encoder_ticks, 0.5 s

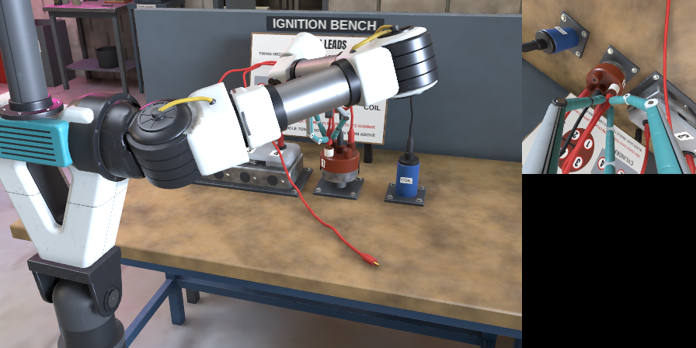R joints 116 55 -122 117 65 -63 -29, 676 -283 163, 51 -7 -86, -10 99 -14, 10, tips 0 -14 198, 7 3 196, -9 8 198. Torso joints 366. Base. Camera -615 -610 699, 84 34 -43, 36 -93 -4
3368,2678,657,3375,2792,1335,1714,10,0,-14,198,7,3,196,-9,8,198,366,0,0,2048

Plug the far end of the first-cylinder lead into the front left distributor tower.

3358,2676,654,3373,2781,1342,1719,0,0,0,193,-5,-3,191,7,-4,190,366,0,0,2048
